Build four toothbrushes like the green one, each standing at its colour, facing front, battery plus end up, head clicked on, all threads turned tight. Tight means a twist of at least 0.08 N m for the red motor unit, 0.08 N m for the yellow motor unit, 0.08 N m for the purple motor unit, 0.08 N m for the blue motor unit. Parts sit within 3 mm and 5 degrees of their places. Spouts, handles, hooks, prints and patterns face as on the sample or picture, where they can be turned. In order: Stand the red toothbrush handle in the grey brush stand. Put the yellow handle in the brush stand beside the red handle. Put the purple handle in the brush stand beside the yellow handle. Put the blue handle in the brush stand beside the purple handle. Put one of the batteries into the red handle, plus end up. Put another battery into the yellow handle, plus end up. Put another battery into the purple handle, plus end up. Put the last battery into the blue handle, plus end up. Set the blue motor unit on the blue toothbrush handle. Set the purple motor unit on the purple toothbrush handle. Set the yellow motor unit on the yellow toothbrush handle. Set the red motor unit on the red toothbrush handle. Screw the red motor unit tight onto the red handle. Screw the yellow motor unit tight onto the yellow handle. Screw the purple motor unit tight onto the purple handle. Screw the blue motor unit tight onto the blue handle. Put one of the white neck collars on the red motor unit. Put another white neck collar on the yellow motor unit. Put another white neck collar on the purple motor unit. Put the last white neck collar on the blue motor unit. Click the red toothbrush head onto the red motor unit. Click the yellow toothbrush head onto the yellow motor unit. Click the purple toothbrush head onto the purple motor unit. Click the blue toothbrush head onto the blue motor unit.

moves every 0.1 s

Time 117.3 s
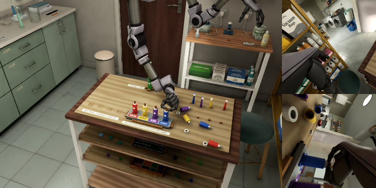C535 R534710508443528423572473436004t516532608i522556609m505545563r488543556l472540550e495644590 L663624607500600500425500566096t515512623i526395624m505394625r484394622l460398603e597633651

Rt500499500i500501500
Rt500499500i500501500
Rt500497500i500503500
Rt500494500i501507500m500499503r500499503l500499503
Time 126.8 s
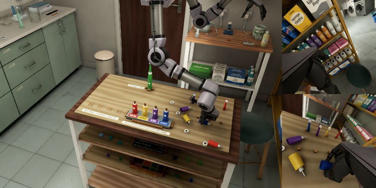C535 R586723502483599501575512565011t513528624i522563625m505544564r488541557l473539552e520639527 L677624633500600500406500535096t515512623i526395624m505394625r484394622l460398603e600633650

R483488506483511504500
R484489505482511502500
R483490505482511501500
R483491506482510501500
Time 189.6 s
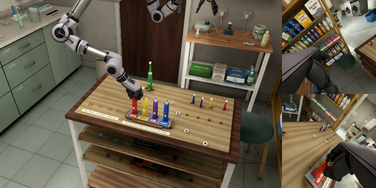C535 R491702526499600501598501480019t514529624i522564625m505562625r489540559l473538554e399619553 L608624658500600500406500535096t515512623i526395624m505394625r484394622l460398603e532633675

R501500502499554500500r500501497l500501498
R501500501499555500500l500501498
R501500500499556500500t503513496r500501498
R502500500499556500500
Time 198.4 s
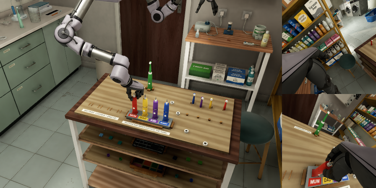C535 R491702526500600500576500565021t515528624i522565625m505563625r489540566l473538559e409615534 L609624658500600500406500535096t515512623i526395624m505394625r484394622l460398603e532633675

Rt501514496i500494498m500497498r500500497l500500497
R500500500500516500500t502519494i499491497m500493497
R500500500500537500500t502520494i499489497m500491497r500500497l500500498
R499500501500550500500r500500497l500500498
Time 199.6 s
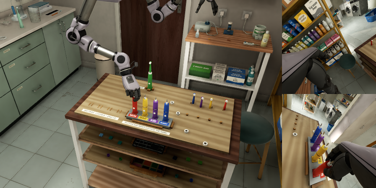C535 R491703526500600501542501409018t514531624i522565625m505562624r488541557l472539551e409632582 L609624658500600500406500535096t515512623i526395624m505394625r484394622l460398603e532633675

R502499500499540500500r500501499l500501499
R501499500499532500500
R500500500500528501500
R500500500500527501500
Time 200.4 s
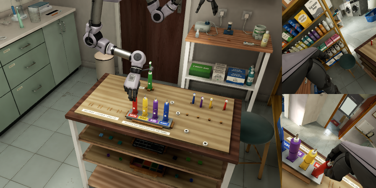C535 R492703526500600500460500408018t512531624i522564625m505563624r488542556l472540551e430641590 L609624658500600500406500535096t515512623i526395624m505394625r484394622l460398603e532633675

R500500500500527500500
R501500500500524500500
R501500500500516501500t507520494
R500500500500499500500
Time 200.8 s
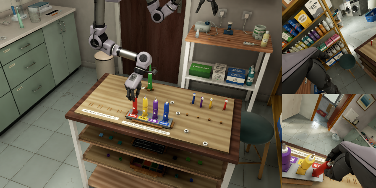C535 R492703526500600499437500423018t512531624i522564625m505563625r488543556l472540551e438643587 L609624658500600500406500535096t515512623i526395624m505394625r484394622l460398603e532633675

hold
hold
hold
hold
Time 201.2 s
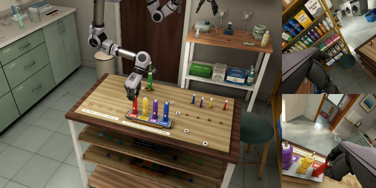C535 R492703526501600499441500419018t513531624i522564626m505562624r488543556l472540551e437643588 L609624658500600500406500535096t515512623i526395624m505394625r484394622l460398603e532633675

Rt506518494m500493497
R500499500t503508498i500495499m500497499
Rt499500500i500501500m500501500
Rt500499500
Ri500501500
Rt501500500m500501500
Rt501499500i500502500m500502500
Rt501494500i500505500m500505500r500499502l500499501
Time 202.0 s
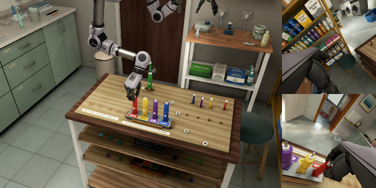C535 R492703526501600499441500419023t513528624i522567626m505565625r488543556l472540551e437643588 L609624658500600500406500535096t515512623i526395624m505394625r484394622l460398603e532633675

Rt501491500i501508500m500509501r500499505l500499504
Rr500499505l501498506
Rt501496500m500505500r500499505l501498506
Rr500499504l500499504
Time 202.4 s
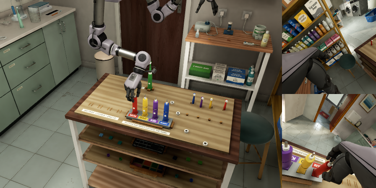C535 R492703526501600499441500419040t514520624i523574626m505574625r488542561l473538556e437643588 L609624658500600500406500535096t515512623i526395624m505394625r484394622l460398603e532633675

R500498500r500498504l500500503
R500491500r500499503
R499482500
R500474500r500500501
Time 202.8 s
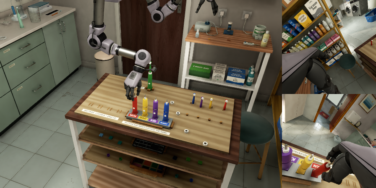C535 R492699526501600499441500419041t515519624i523575626m505574625r489540566l473538559e436643588 L609624658500600500406500535096t515512623i526395624m505394625r484394622l460398603e532633675

R500472500500499500500
R502479498500493500500
R503490497500486501500
R504497496500482501500
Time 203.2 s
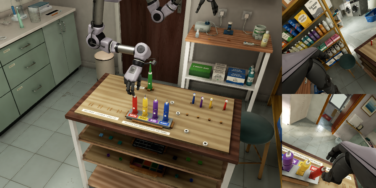C535 R492691525501600500449500414041t515519624i523575626m505574625r489540566l473538559e434642589 L609624658500600500406500535096t515512623i526395624m505394625r484394622l460398603e532633675

R506499496500481500500
R507499495500481500500
R507499496500481500500
R507499496500481500500
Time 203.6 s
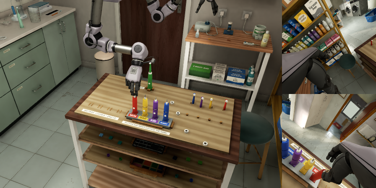C535 R495690524500600500474500403041t515519624i523575626m505574625r489540566l473538559e430641588 L609624658500600500406500535096t515512623i526395624m505394625r484394622l460398603e532633675

R508499496500481499500
R508499496500482499500
R508499497500481500500
R508499497499481500500
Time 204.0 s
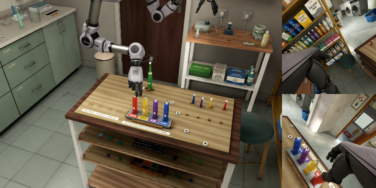C535 R498690522500600500501500400041t515519624i523575626m505574625r489540566l473538559e426640586 L609624658500600500406500535096t515512623i526395624m505394625r484394622l460398603e532633675

R508499498499482500500
R508499498500482500500
R509498498500481500500
R509498498500481500500
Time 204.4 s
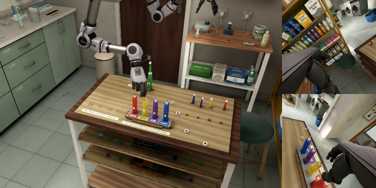C535 R502689521500600500527500404041t515519624i523575626m505574625r489540566l473538559e422639582 L609624658500600500406500535096t515512623i526395624m505394625r484394622l460398603e532633675

R508499498500481500500
R507500499500482500500
R506500499500482500500
R506501500501483500500
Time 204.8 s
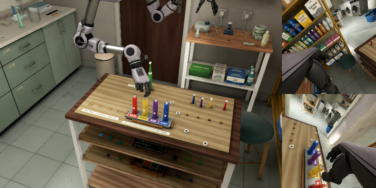C535 R505689521499600499552500415041t515519624i523575626m505574625r489540566l473538559e418637577 L609624658500600500406500535096t515512623i526395624m505394625r484394622l460398603e532633675

R504502500501487499500
R502502500500492499500
R500501500500496500500
hold
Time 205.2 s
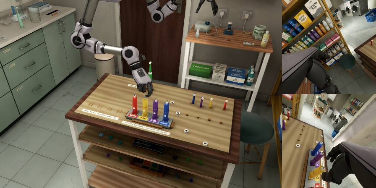C535 R506690521500600500563500422041t515519624i523575626m505574625r489540566l473538559e416636573 L609624658500600500406500535096t515512623i526395624m505394625r484394622l460398603e532633675

hold
R500500501500500500500
hold
R500502500
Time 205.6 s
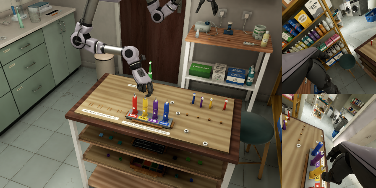C535 R506690521500600500563500423041t515519624i523575626m505574625r489540566l473538559e416636573 L609624658500600500406500535096t515512623i526395624m505394625r484394622l460398603e532633675

R500511500
R500520500500499500500t500502500i500497499m500499500
R500523501t500505500i499493499m500495500
R500521500t500508500i499490500m500492500
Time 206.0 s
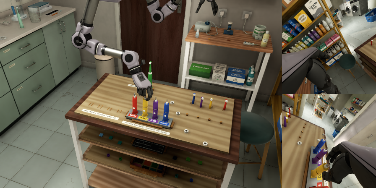C535 R506697521499600500564500423033t515522624i523570625m505571625r489540566l473538559e418637575 L609624658500600500406500535096t515512623i526395624m505394625r484394622l460398603e532633675

R500516500t500510500i499489500m500490500
R500511500t500510500i500496500m500490500
R500507500t500504500i500496500m500495500
Rt500501500i500498500m500500499
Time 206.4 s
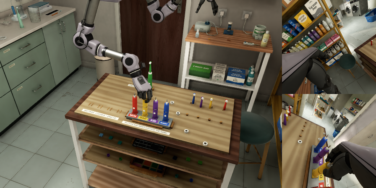C535 R506701521500600500564500423020t515528625i522563626m505563626r489540566l473538559e419637576 L609624658500600500406500535096t515512623i526395624m505394625r484394622l460398603e532633675

Rt501506498i500495499m500498499r500500499l500500499
R499502500500504500500t501511496i500494498m500496498r500500497l500500497
R499502500500522500500t501513496i499493497m500495498
R499502500501541500500r500500497l500500498
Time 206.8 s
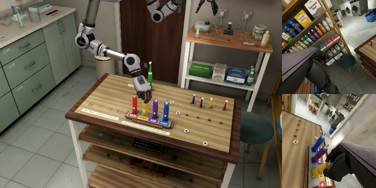C535 R506701521500600500548500412019t514529624i522563625m505563624r489540563l473538557e421639578 L608624658500600500406500535096t515512623i526395624m505394625r484394622l460398603e532633675

R500502501501552500500t502512497r500500497l500500498
R500502500500554500500m500496499l500500498
R500502501500555501500i499494499r500500497l500500498
R500502501500556501500
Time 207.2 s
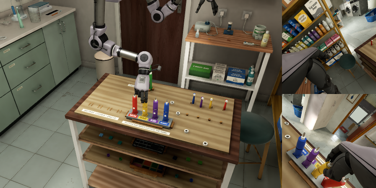C535 R506702521501600500475501403019t515529624i522563625m505563624r489540560l473538554e439643585 L609624658500600500406500535096t515512623i526395624m505394625r484394622l460398603e532633675

R499502501500555501500r500501497l500501498
R499502501500556501500t501509498i500495499m500497499
R499502501501555501500t500503500i500498500m500499500r500500501l500499500
R499502501501551501500t500499500i500501500m500501500l500499501
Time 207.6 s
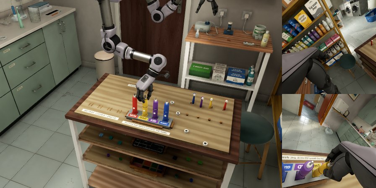C535 R506701520501600499415500448020t514528624i522563626m505564625r488541559l473538553e457644579 L609624658500600500406500535096t515512623i526395624m505394625r484394622l460398603e532633675

R499502501501533501500
Ri500501500m500501500
Rt501499500i500501500m500501500
Rt500497500i500503500m500503500
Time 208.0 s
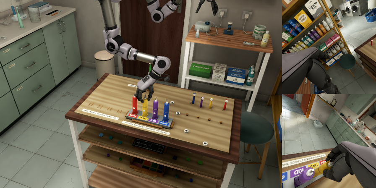C535 R506702521500600500406500466023t515527624i522565626m505565625r489541559l473538554e463644574 L609624658500600500406500535096t515512623i526395624m505394625r484394622l460398603e532633675

Rt500495500i501507499m500505500r500499502l500500502
R500500499500485500500t500496500i501506500r500499504l500500504
R500499499500464500500r500500505l500500504
R499500501500449500500i500501500l500500503
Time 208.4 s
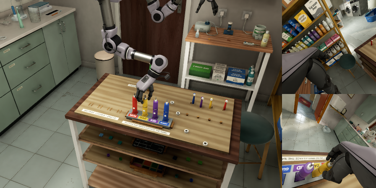C535 R506702520500600501421500438033t514523624i523571625m505570625r489540564l473538558e459644577 L609624658500600500406500535096t515512623i526395624m505394625r484394622l460398603e532633675

R499500501499444500500m500501501r500500502l500500502
R499500500499443500500r500500501
R499499501499443500500r500500501
R500499500499444500500
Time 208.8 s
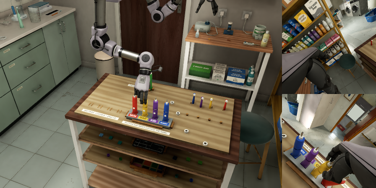C535 R506702521499600500488500401034t514523624i523571625m505571626r489540566l473538559e441644585 L609624658500600500406500535096t515512623i526395624m505394625r484394622l460398603e532633675

R500499500499443499500
R499499500500443499500
R499499500500444499500
R500499500500445499500
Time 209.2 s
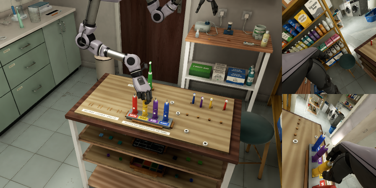C535 R506702521499600500563501422034t514523624i523571625m505571626r489540566l473538559e422639578 L609624658500600500406500535096t515512623i526395624m505394625r484394622l460398603e532633675

R500499500500444499500
R500499500500444499500
R500499499500443499500
R500498499501444499500
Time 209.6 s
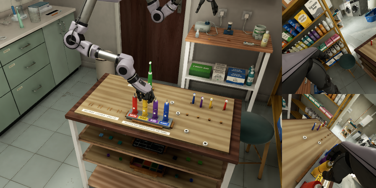C535 R506702521499600499599500489034t514523624i523571625m505571626r489540566l473538559e412630557 L609624658500600500406500535096t515512623i526395624m505394625r484394622l460398603e532633675

R500498499501444500500
R501498499501444500500
R501499500501444500500m500499499
R501499500501443499500t501504500i500497500m500495499
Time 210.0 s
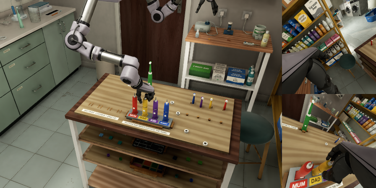C535 R505702520500600499578501562033t515523624i523571625m505570625r489540566l473538559e419624538 L609624658500600500406500535096t515512623i526395624m505394625r484394622l460398603e532633675

R501499501501444500500t501507500i499493500m500492500
R502498501502458500500t500510500i499491500m500491500
R501498501502480500500t500504500i500496500m500496500
Rt500500499i500499500m500499500
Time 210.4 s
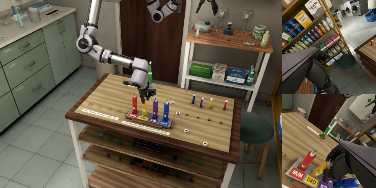C535 R506702520501600500541499591021t515528625i522565626m505563626r489540566l473538559e433628536 L609624658500600500406500535096t515512623i526395624m505394625r484394622l460398603e532633675

Rt501505498i500498499m500498499r500500499l500500499
R501500500t501511497i500495498m500496498r500500497l500500497
R501500500500510501500t501513497i500494498m500495498
R500500500499531501500t501511497r500500497l500500498
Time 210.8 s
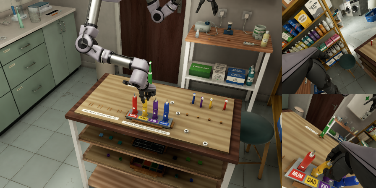C535 R506702520500600500551500586019t515530624i522565625m505563625r489540563l473538557e432628536 L609624658500600500406500535096t515512623i526395624m505394625r484394622l460398603e532633675

R499500501500549501500t501511497i499493498m500494498r500500497l500500498
R499500501500555500500l500500498
R501500501500556499500r500500497l500500498
R501500502500557499500
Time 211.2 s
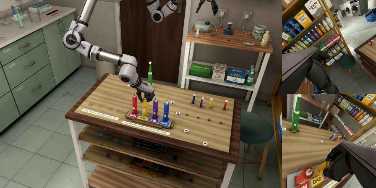C535 R506702520499600500596501527019t515530624i522565625m505562625r489540559l473538554e416625540 L609624658500600500406500535096t515512623i526395624m505394625r484394622l460398603e532633675

R500500502500557499500m500495498r500501497l500501498
R501500501499557499500
R501500501499557499500
R501500501499557499500r500501499l500501498
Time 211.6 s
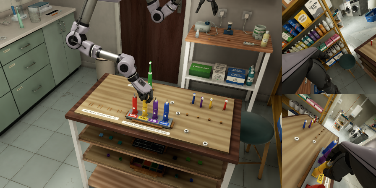C535 R506702521500600502586501450019t515530624i522565625m505562625r488541557l473539553e413633563 L609624658500600500406500535096t515512623i526395624m505394625r484394622l460398603e532633675

R501500501499557500500
R502500501499558500500
R502500500499559500500r500501499l500501499
R501500500499557501500
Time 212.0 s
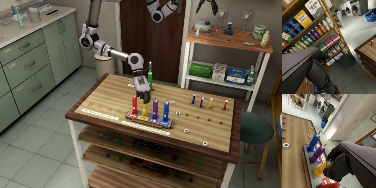C535 R506702521501600501524501403019t515530624i522565625m505562625r488542556l472540551e426640581 L609624658500600500406500535096t515512623i526395624m505394625r484394622l460398603e532633675

R501500500500557501500
R501500500500558501500
R501500499500558501500
R501500499500557501500
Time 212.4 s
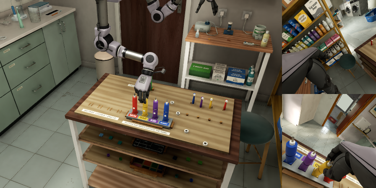C535 R506702521502600500446501416019t515530624i522565625m505562625r488543556l472540550e447644584 L609624658500600500406500535096t515512623i526395624m505394625r484394622l460398603e532633675

R501500500500558501500t501506498i500497499m500497499
R500500500501557501500t500501500i500499500m500499500
R500500500501547501500t500499500i500501500m500501500
R500499499500526501500i500501500
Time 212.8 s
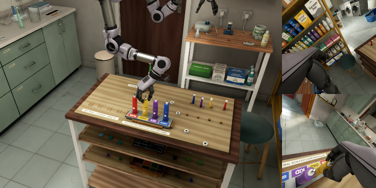C535 R507702520501600499404501471022t514527624i522565625m505563625r488543556l472540550e463644574 L609624658500600500406500535096t515512623i526395624m505394625r484394622l460398603e532633675

Ri500502500m500501500
R499500501501501501500t501500500m500501500
R500500500t501496500i500504500m500504500
Rm500504500
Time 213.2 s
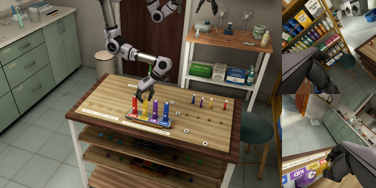C535 R506702520500600500404500473027t515526624i522569625m505566625r488543556l472540550e464643572 L609624658500600500406500535096t515512623i526395624m505394625r484394622l460398603e532633675

R500500500500495500500t500497500i500501500
R500500500500476500500i500501500m500503500r500499502l500499502
R500501501500456500500m500503500r500498506l500499504
R499501502500444500500t500499500r500498508l500499505
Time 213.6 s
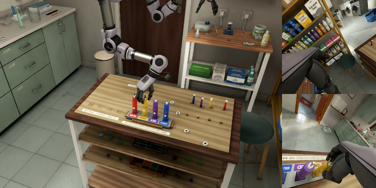C535 R507702521500600501422501437032t515524624i523570625m505570625r488541560l473539553e459644577 L609624658500600500406500535096t515512623i526395624m505394625r484394622l460398603e532633675

R499500501499443500500l500499505
R499499500499443500500r500499504l500499504
R499500501499442500500l500499504
R499499500499442499500r500500502
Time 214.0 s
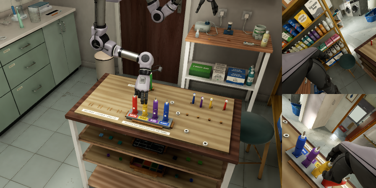C535 R506702521499600501492501400033t515523624i523570625m505571625r489540565l473538559e440644585 L609624658500600500406500535096t515512623i526395624m505394625r484394622l460398603e532633675

R499499500499442499500
R499499500500443499500i500501500
R499499500500442499500
R499499500500443499500
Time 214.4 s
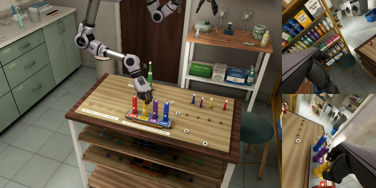C535 R506702521499600500567501425033t515523624i523571625m505571625r489540566l473538560e421638577 L609624658500600500406500535096t515512623i526395624m505394625r484394622l460398603e532633675

R499499500500443499500
R500499499500443499500
R500499499500444499500
R500499499501442499500
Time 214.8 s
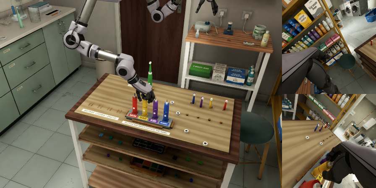C535 R506703521499600499600501496033t515523624i523571625m505571625r489540566l473538560e412630555 L609624658500600500406500535096t515512623i526395624m505394625r484394622l460398603e532633675

R500499499501443500500
R501499499501442500500
R501499500501442500500t500501500i500499500m500498500
R501498500501442500500t500505500i500496500m500495500
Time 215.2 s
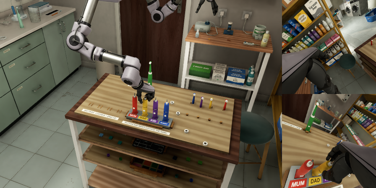C535 R506703520500600498573501569032t515524624i523571625m505570625r489540566l473538560e421625538 L609624658500600500406500535096t515512623i526395624m505394625r484394622l460398603e532633675

R501498500501447500500t500508500i499492500m500492500
R501499500502466500500t500509500i499490500m500495500
R500500500501486501500t500503500i500496500m500495500
R499500500t500501499i500500499m500499499
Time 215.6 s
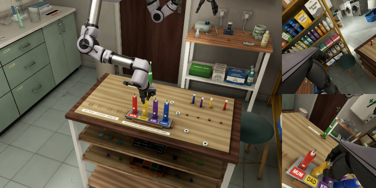C535 R506702520500600499539500592021t515528625i522565626m505563626r489540566l473538560e434629536 L609624658500600500406500535096t515512623i526395624m505394625r484394622l460398603e532633675

Rt501506498i500498499m500497499r500500498l500500498
R500500500501505500500t501512497i500495499m500496498r500500497
R499500500501525500500t501508498i500496499m500497499r500500497l500500497
R498500500500545501500i500495499m500496499r500500497
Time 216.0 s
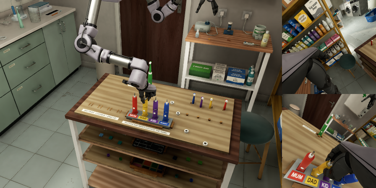C535 R506702520500600500558500581020t515530624i522565625m505563625r489540563l473538557e431628536 L609624658500600500406500535096t515512623i526395624m505394625r484394622l460398603e532633675

R498501501500556500500t501508498r500500497l500500498
R500500501500558499500t501510498m500495498r500500497l500500498
R500500502500558499500t501511497i500494498r500500497l500500498
R500500502500557499500t502512497m500494498r500501497l500500498
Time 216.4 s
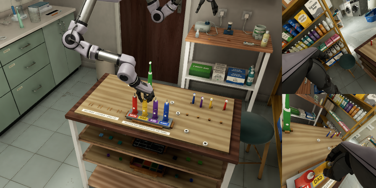C535 R506702520499600501599501514019t514530624i522564625m505563625r489540559l473538554e414625543 L609624658500600500406500535096t515512623i526395624m505394625r484394622l460398603e532633675

R500500502500557498500r500501497l500501498
R501500501499557499500l500501498
R501500501499557499500r500501498l500501498
R502500501499558500500
